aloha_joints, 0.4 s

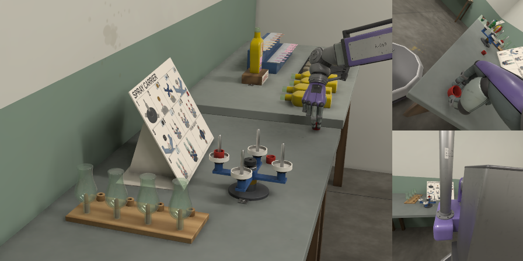R joints 37 70 24 29 -94 -132, 411 -177 26, 0 0 -100, 0 100 0, 21, tips 15 30 122, 24 65 123, 6 66 123, -8 28 65, -17 31 57. Torso joints 701. Base. Camera 207 1932 720, 27 -90 -33, -96 -30 2
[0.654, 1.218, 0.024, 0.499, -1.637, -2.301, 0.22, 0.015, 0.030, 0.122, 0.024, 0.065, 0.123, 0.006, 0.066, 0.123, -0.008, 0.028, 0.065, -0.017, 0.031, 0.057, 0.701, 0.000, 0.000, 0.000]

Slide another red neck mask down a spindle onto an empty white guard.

[0.555, 1.293, 0.016, 0.539, -1.655, -2.182, 0.06, 0.016, 0.043, 0.118, 0.023, 0.057, 0.121, 0.006, 0.059, 0.120, -0.008, 0.028, 0.063, -0.016, 0.031, 0.058, 0.701, 0.000, 0.000, 0.000]
